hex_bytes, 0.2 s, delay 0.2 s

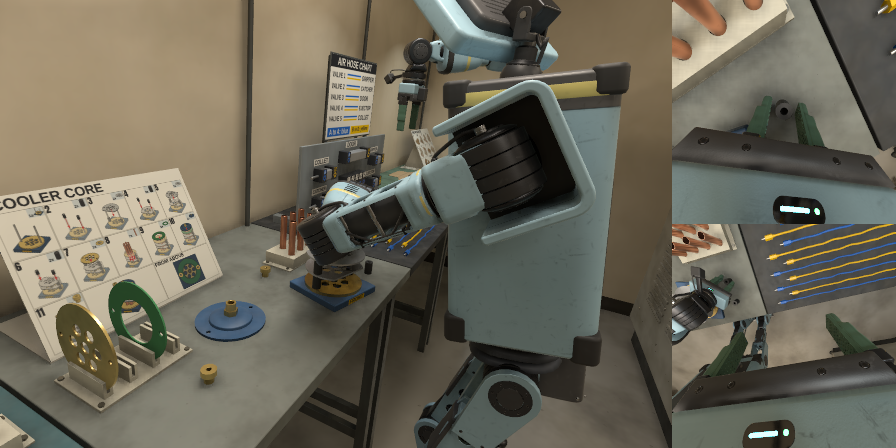R 225 88 1239, 0 100 0, 46 0 89, 110. L 62 458 1078, -10 94 32, 95 0 30, 34. Base. Camera 493, 3 32 95, 100 -9 0

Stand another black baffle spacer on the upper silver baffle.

800800800800800800000800800800800800800B18800800800
